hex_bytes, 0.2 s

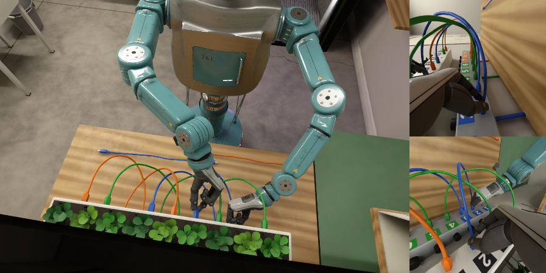R 4 681 118, -39 58 -71, 87 49 -7, 0, tips 18 39 124, 18 56 126, 6 45 63. L 122 844 80, -22 64 -74, 97 18 -14, 0, tips 18 -36 125, 17 -53 126, 6 -45 63. Base. Camera 975, 3 90 44, 100 -3 0

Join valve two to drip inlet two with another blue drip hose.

800800800800800800FFF7F87EE80B7F581280E800800800800800800800800800FFF800800800800800800800800800800800800
